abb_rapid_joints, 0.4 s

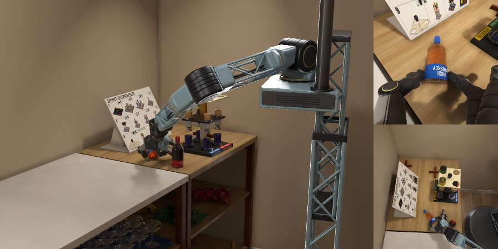R joints -58 96 -57 104 -93 -15 -66, 727 -58 33, 37 -62 -70, -86 -50 -1, 52, tips 0 -38 176, 30 124 157, 0 37 178, -30 125 157. Torso joints 707. Base. Camera -183 2366 827, 28 -93 -24, -96 -29 1
MoveAbsJ [-57.7,96.4,-56.8,104.0,-93.0,-15.1,-66.2], vmax, fine, tool0;
g_MoveTo 51.7;
Set_thumb [0.0,-38.4,175.8];
Set_index [30.3,124.3,157.2];
Set_middle [0.0,36.6,177.8];
Set_ring [-30.3,124.8,156.7];
Set_torso [707.2];
Set_base [0.0,0.0,0.0];

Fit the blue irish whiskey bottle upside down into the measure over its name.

MoveAbsJ [-57.7,95.4,-57.0,104.7,-92.5,-15.3,-65.8], vmax, fine, tool0;
g_MoveTo 31.8;
Set_thumb [0.0,-4.1,163.6];
Set_index [30.3,112.4,166.5];
Set_middle [0.0,-13.1,156.0];
Set_ring [-30.3,113.1,166.1];
